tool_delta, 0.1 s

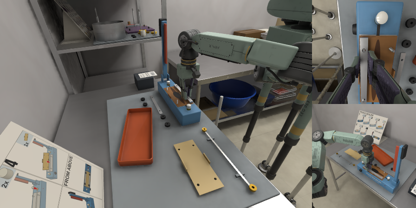R 123 378 648, 0 100 0, -96 0 -29, 15. Base. Camera 1281, -3 55 84, 100 6 0

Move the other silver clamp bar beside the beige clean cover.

R500500481500500500485 B500500500
